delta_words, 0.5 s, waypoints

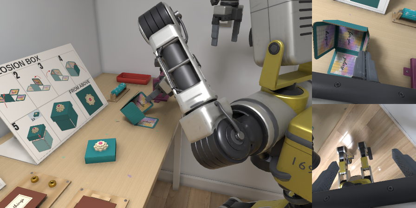R 257 170 874, 0 100 0, 78 0 62, 110. L -28 379 812, -70 69 16, 26 4 97, 0. Base. Camera 462, 0 45 90, 100 0 0

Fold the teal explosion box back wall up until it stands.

R right 0 L right 2 near 1 tipaway 1 tipleft 1 B500500500
